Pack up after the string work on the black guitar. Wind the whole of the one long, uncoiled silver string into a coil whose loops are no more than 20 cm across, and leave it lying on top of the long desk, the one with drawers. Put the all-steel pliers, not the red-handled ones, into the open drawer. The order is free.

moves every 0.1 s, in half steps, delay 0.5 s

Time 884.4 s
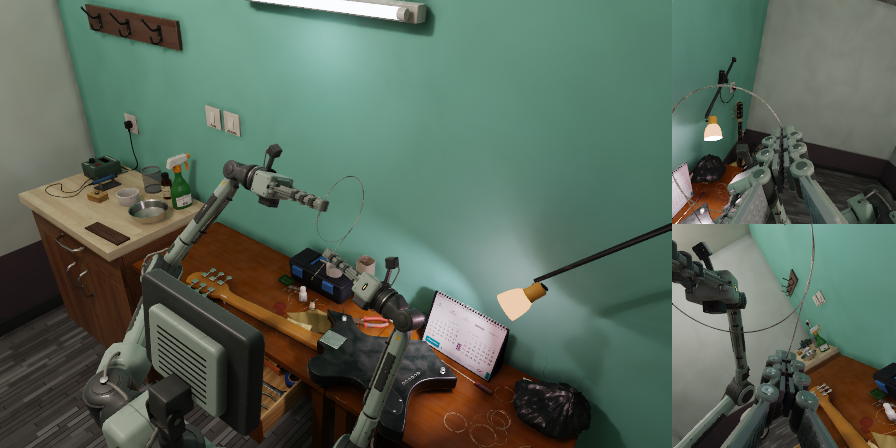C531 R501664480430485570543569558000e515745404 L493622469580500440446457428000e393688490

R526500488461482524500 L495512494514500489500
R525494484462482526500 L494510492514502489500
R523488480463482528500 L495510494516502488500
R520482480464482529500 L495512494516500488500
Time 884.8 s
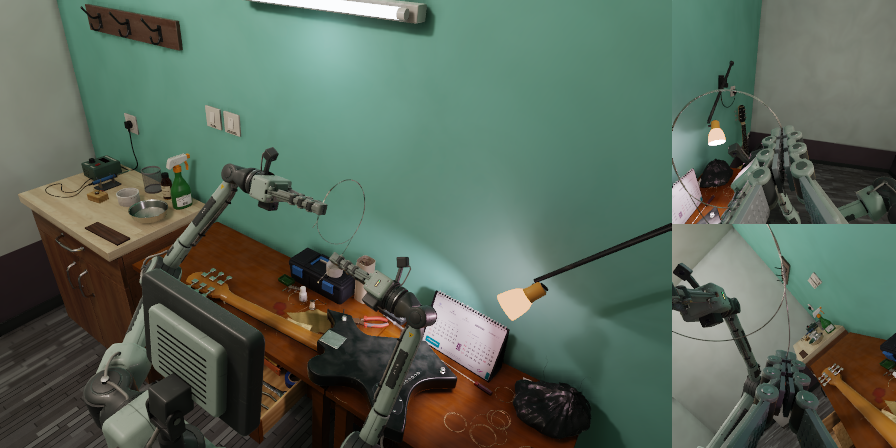C531 R507666479425492565528586542000e521741404 L492624468580500440443468424000e392690490

R517480480468484527500 L495510494514500489500
R514482479472482523500e505480506 L496508495511500492500
R510488487480470517500e508466511 L498504497506500495500
R506490498486458515500e523448508
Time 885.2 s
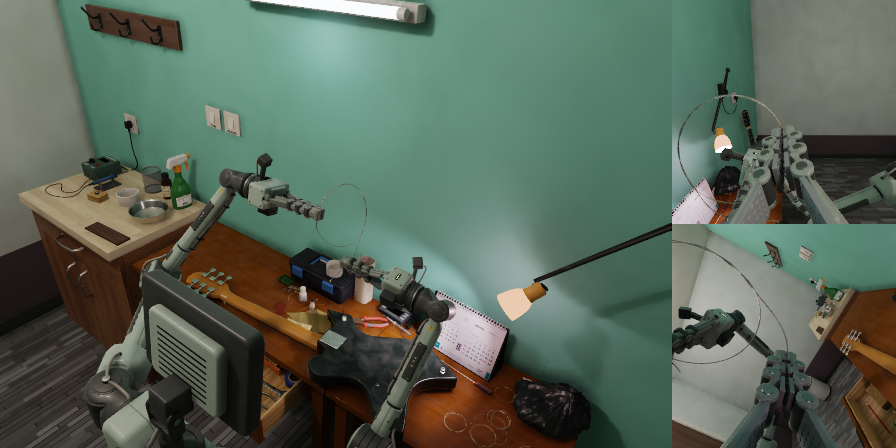C531 R512665475417494556505598517000e525735405 L491626466580500440441482421000e391693490

R506490501482458519500e530452497 L500500500
R506488498470468527500e517474500
R500486497457482532500
R494484499448492537500
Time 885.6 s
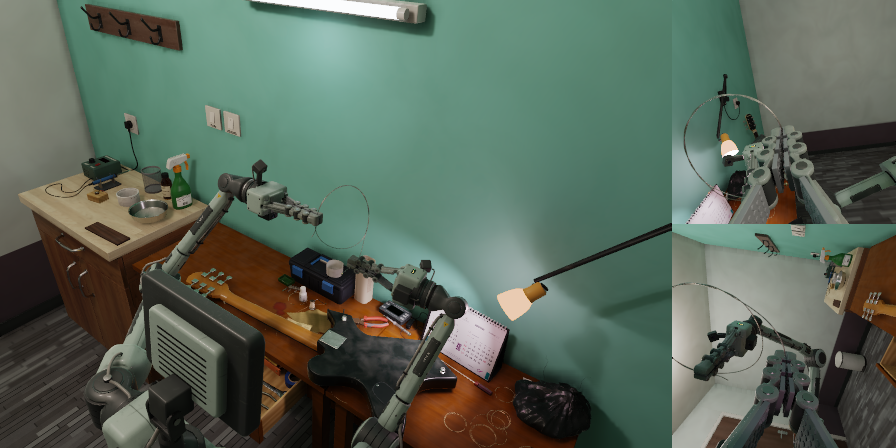C531 R515661471410490542486599495000e528730406 L491628465580500440440493420000e390695490

R494484499443496538500
R497486500443498538500
R497486500447500532500e490546483
R496488501450506523500e501532482
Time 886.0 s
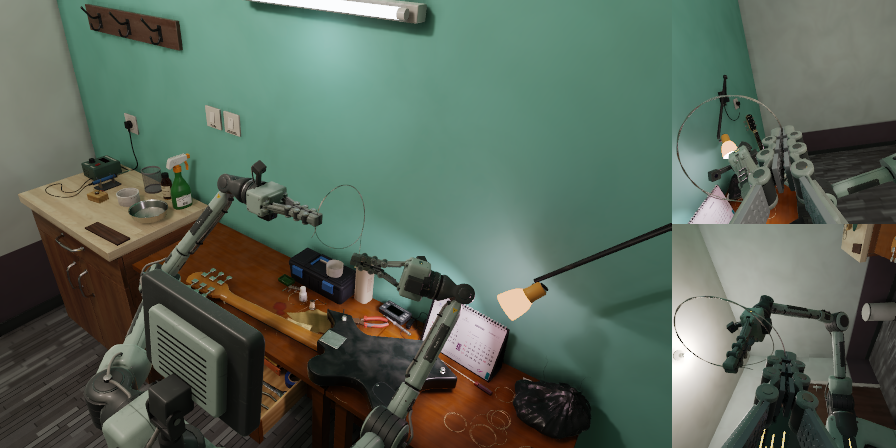C531 R516659471405478523471591469000e531724406 L491628465580500440440493420000e390695490

R490490503456518495500e531502474
R485494504463526468500e557466470
R485496504466532455500e567440472
R486498505467534450500
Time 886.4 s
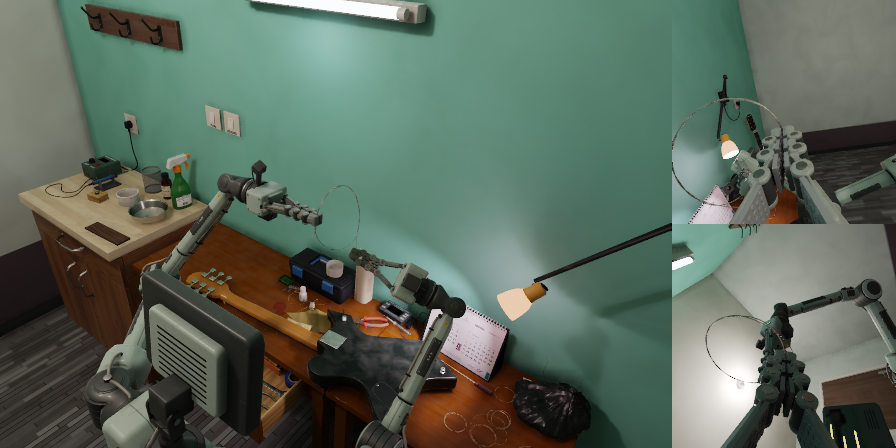C531 R515655471413465534451560436000e529735403 L491628465580500440440493420000e390695490

R488500507467534450500
R489498506467534450500
R488498504466534451500
R490496503468532451500e512388503
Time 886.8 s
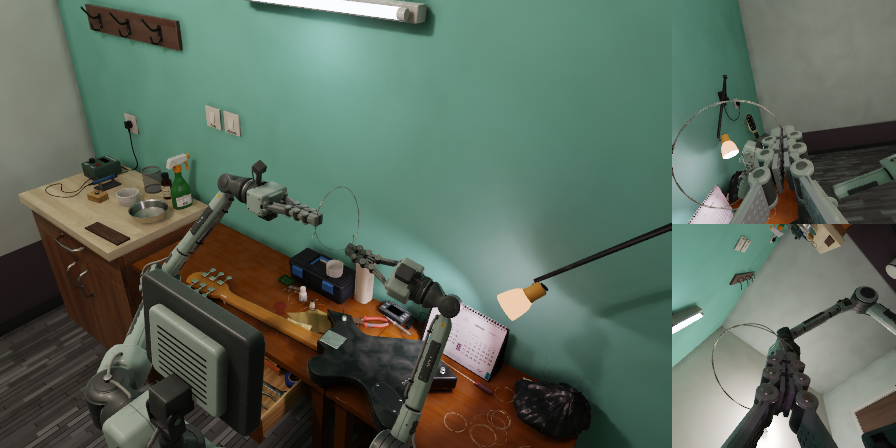C531 R512654472420498560447548430000e539729397 L490628465580500440440493420000e390695490

R491498502482530453500
R491500502499524456500
R493502500523516458500
R493504500543508458500
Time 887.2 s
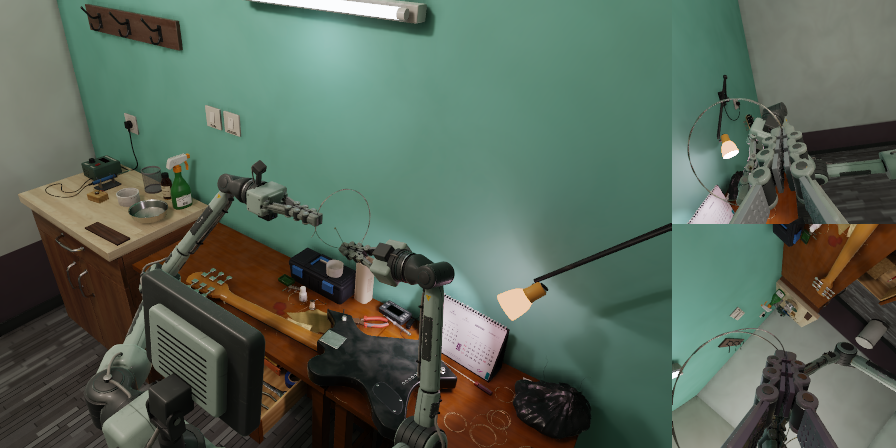C531 R509653473441537572448550431000e549708393 L491628465580500440440493420000e390695490

R493506500552504456500
R493506500552502459500
R492504499544502465500
R494504499532502473500
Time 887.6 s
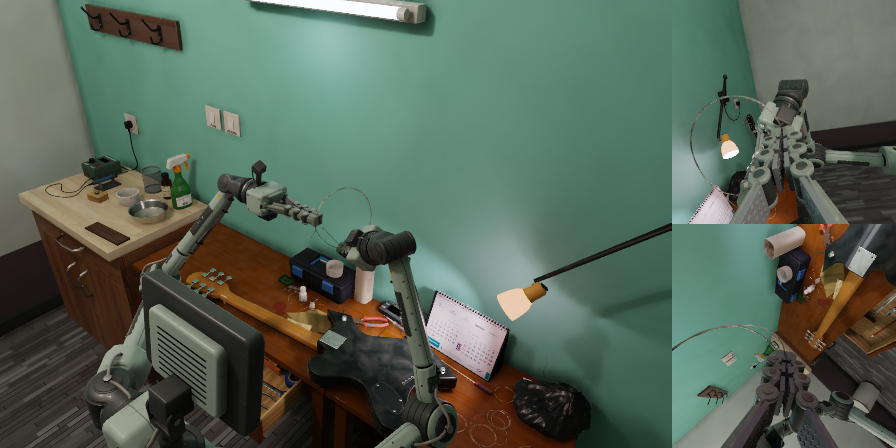C531 R508653474472552581455567441000e551696392 L490628465580500440440493420000e391695490

R497502500518500484500
hold
hold
hold
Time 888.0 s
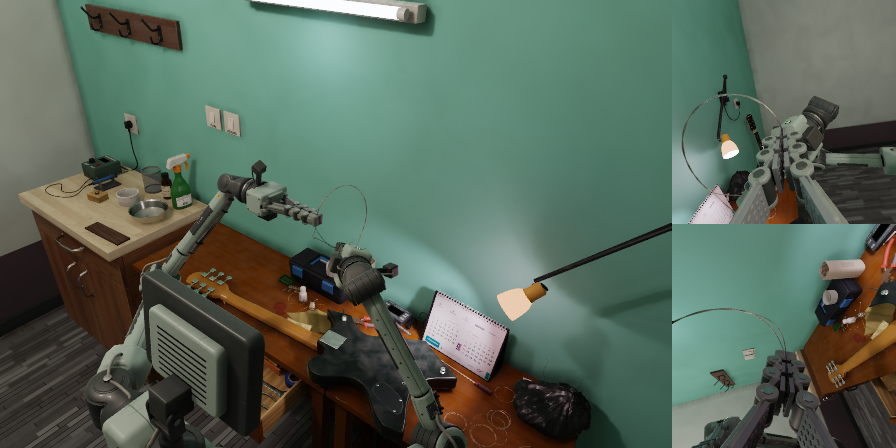C531 R506654474487525596479594473000e555707385 L491628465580500440440493420000e390695490

hold
hold
hold
hold
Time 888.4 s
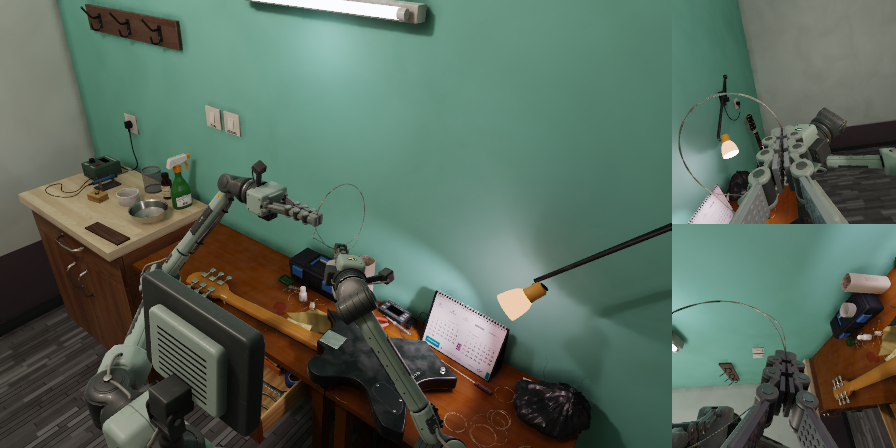C531 R506654473488518598486597481000e556710384 L491628465580500440440493420000e390695490

hold
R500500500500500500540
R500500500500500500540
R500500500500500500540
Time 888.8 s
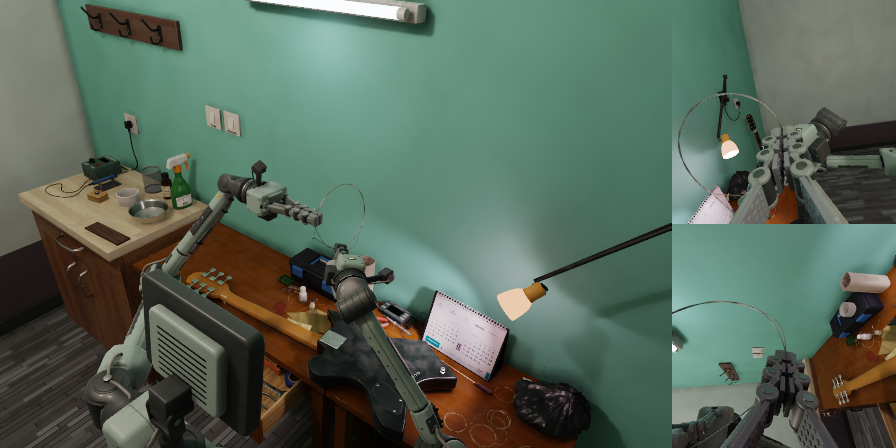C531 R506654473488518598486597480000e556710384 L491628465580500440440493420000e390695490

R500502500500500500540
R500502500500500500540
R500500500500500500540
R500498500500500500530
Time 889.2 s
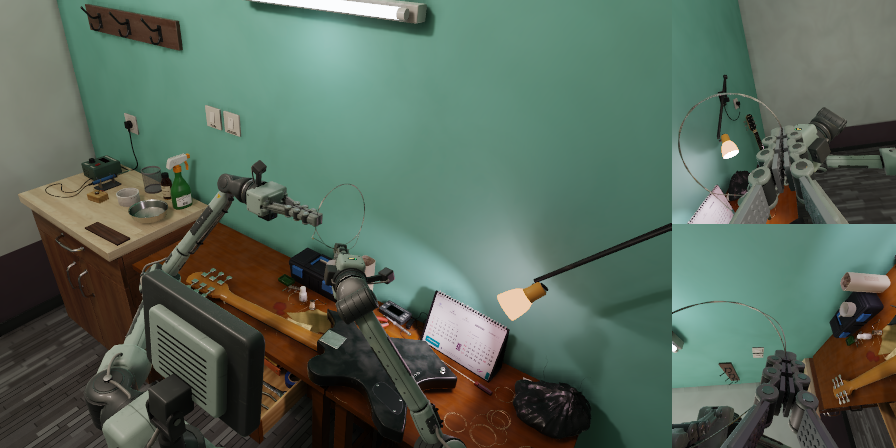C531 R506654473488518598485597480000e556710384 L491628465580500440440493420000e390695490

hold
hold
hold
hold
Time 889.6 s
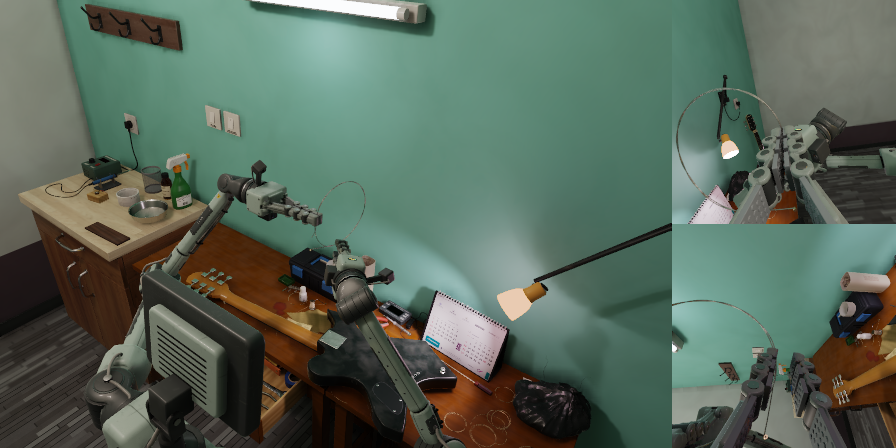C531 R506654473488518598485597480032e556711384 L490628465580500440440493420000e390695490

R501496482
R506490458500500500482
R511488452508490501500 L502494499
R513492460518476501500 L502488499500500503500
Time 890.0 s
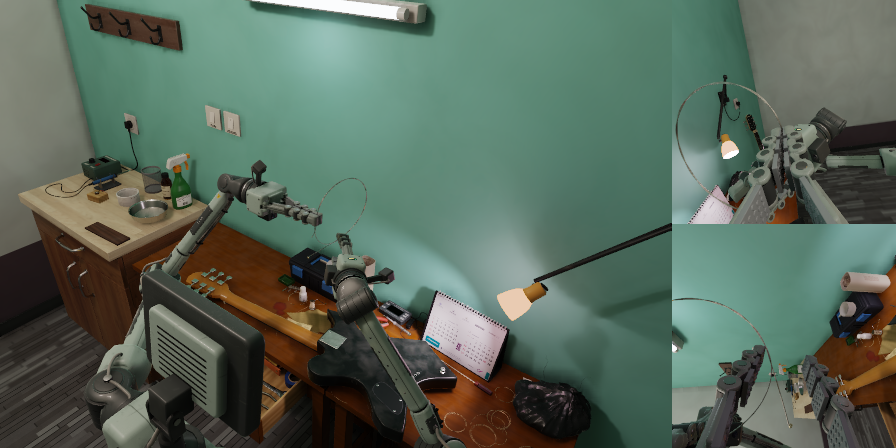C531 R506654473488518598485597480048e556710384 L490628465580500440440493420000e390695490

R516502475527462500500 L503484500496500505500
R516506488537452500500 L504478499494500505500
R519508496543448500500e466610478 L504470499494500505500
R522508499544446502500e450598507 L504462499492500506500
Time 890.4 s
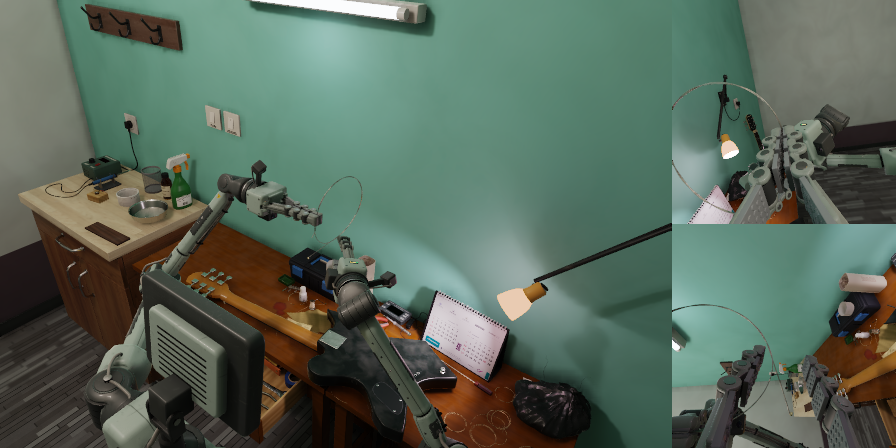C531 R507652466485515598486597483048e558712379 L490627465580500440440493420000e391695490

R520506497544446502500e439576536 L506456501490500507500
R519506496541450502500e436552555 L506456501490500507500
R512504496530466500500e475518526 L504470499
R504502499513486500500e525486474 L502488499497500500500
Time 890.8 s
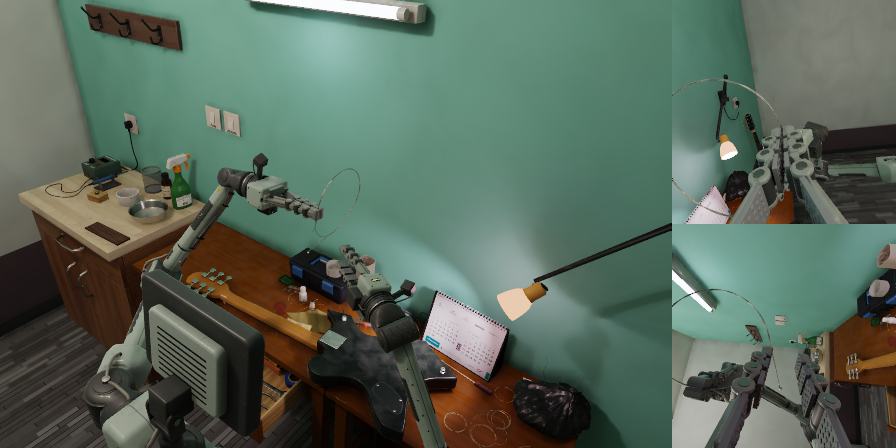C531 R510653463453492588489599503030e555732371 L491622465580500440441488421000e393690490

Re549468446
Re550462443
R500502500e546458445
Re542456449
